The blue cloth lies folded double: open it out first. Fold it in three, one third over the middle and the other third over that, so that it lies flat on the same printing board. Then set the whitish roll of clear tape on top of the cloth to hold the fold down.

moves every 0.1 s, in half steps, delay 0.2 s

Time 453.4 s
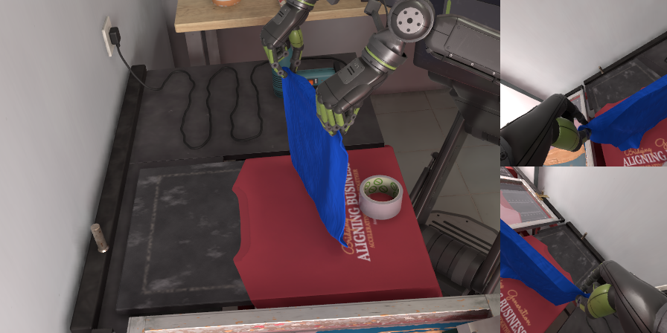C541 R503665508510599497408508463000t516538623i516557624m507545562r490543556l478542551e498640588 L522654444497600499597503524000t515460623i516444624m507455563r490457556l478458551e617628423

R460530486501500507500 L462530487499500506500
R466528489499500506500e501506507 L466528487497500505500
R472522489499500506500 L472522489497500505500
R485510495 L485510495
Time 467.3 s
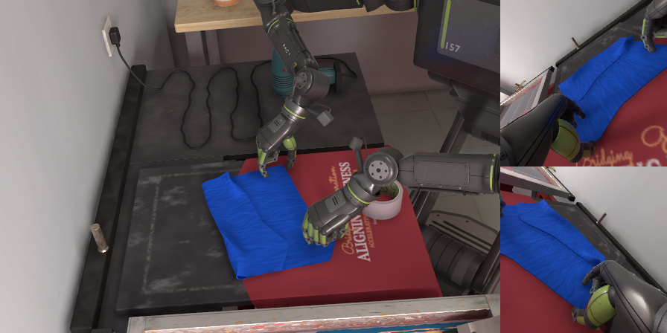C541 R495729504500600494409497459029t515517624i515577625m506543574r490540566l479539559e500662589 L519729450496600504598503521029t515484624i515422625m506457574r490460566l478461560e615665425

Ri501500500
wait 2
R504502502500500500500 L504502502500500500500
R504502500499500502500i500501501 L504504502499500502500
R504502500
hold
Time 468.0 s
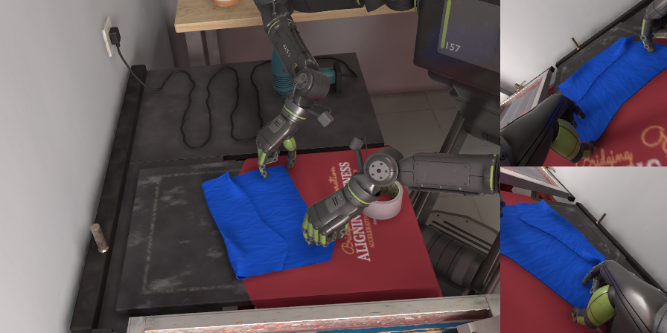C541 R495729504499600494409497460028t515516624i515577625m506543574r490540566l479539559e500662590 L519729450496600504598503520029t515484624i515423625m506457574r490460566l478461560e615666425

hold
Li501501500
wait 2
Rt501499501 L504502500502500501500
Ri501502500 L504504500501500503500
Lt500499501
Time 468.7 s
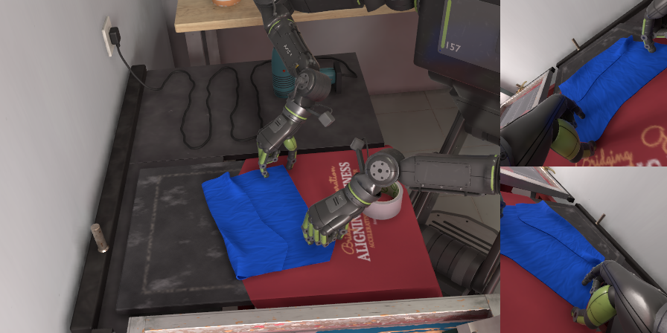C541 R495729504498600494409496460028t515517624i515577626m506543574r490540566l479539559e500662589 L519729450494600504598505521029t515484624i515423625m506457574r490460566l478461560e616666425

L504504502499500502500
R503504499
Ri500501500 Li500501500
Lt502500500
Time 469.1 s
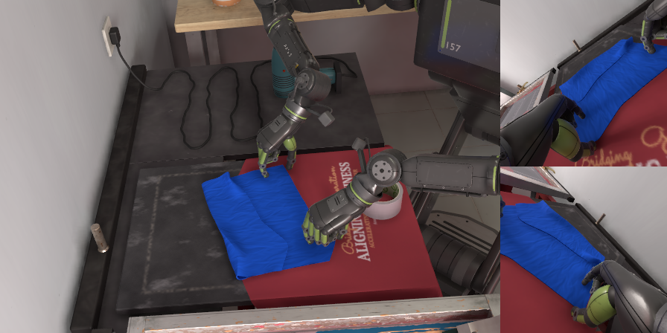C541 R495729504498600494409496460028t515517625i515577625m506543574r490540566l479539559e500662589 L519729451493600504598506520028t514483625i515423625m506457574r490460566l478461560e616666424

Rt501498500
hold
L503504499500500500500
Ri500502500 L503504499501500498500t502500500
R504502500
Lt502500500
hold
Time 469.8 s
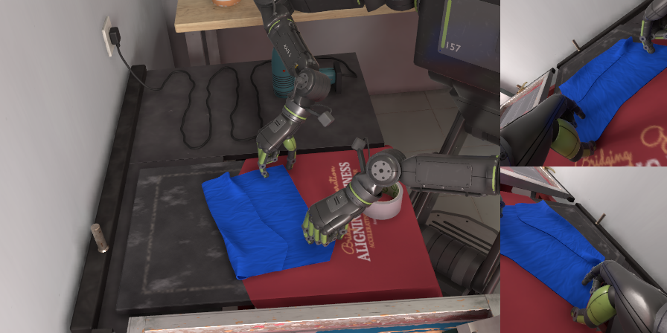C541 R495729504499600494409496460028t515516625i515577625m506543574r490540566l479539559e500662589 L519729451494600504598505520029t514484625i515423625m506457574r490460566l478461560e616666425

hold
Rt501500499i500501500 Lt502498500i500501500
Rt500505499i500495500m500500499 Lt501493499i500507499m500500499r500500499l501500499
Rt500501500i500499500m500501500 Lt501487498i501512498m500500497r500500497l501500497
Rt500505500i500495500m500500499 Lt501484497i501515497
Rt501510499i501489499m500500497r500500497l500501498 Lt501486498i501513498m500500497r500500497l501500497
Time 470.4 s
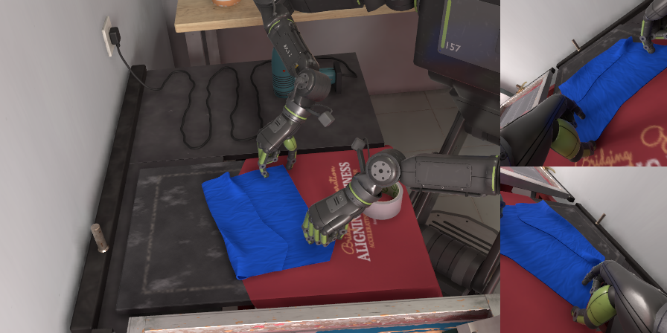C541 R495729504498600494409496460026t515519624i515577625m506543574r490540566l479539559e500662589 L519729451494600504598505520023t515480624i515427625m506457573r490460565l479461559e616666425

Rt501515498i502485498l501500497 Lm500500497r500500497l501500497
R504504502t501514497i502485497m500500497r500500497l501501497 L504502500t500499500i500503500m500500497
Rt500507499i501490498m500500497r500500497l501501498 Lt500502501i500500501m500500497r500500497l500500498
Rt500500501i500496500m500500497r500500497l500500498 L506504501t500504501m500500497r500500497l500500498
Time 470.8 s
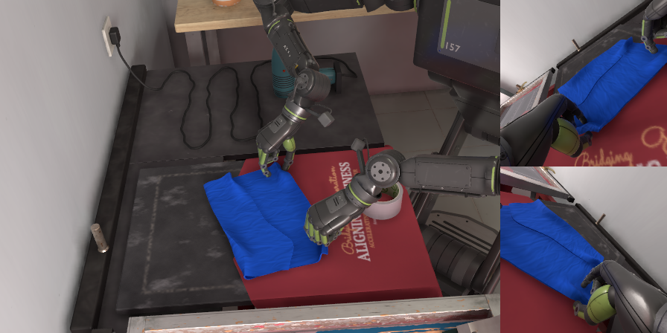C541 R495729504498600494409496460011t516529623i516568624m506543571r490540563l479539557e500662589 L519730451494600504598505520005t516467622i516437623m506457569r490460562l479461556e616666425

Rt499496502i499500501m500500497l500500498 Li500499501m500499498r500499498l500499499
Rm500500497r500501498l500500498 L504504500t500502501m500499500r500499500l500499500
R504504502t499489501i499509501m500500503r500500504l500499503 Lt499502501i499499501m500500502r500499502l500500502
Ri499510501 Lm500500503
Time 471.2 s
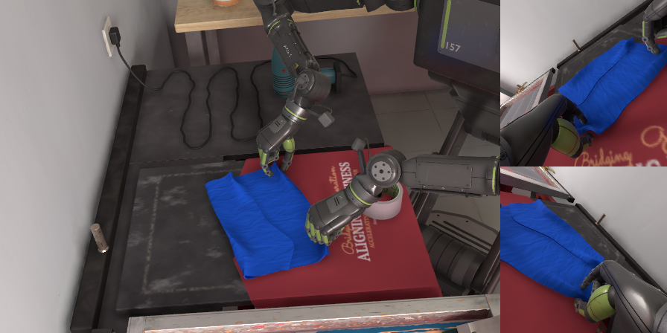C541 R495729504498600493409496460009t515530624i516565624m506543567r491540560l479540554e500662589 L519729451493600504598506520009t516470623i516436624m506456566r490459559l479460554e616666425

R502498501500500500500t500489501i499512501m500500504 L502498501500500500500m500500503r500500502l500501502
Rt500491501i499511501m500500502r499500502l500500502 Lt500500501m500500503r500500502l500500502
Rt500493501i499509501m500500502r499500502 Lt500499500i501500500
Rt500497500m500500503l500500502 Li500501500
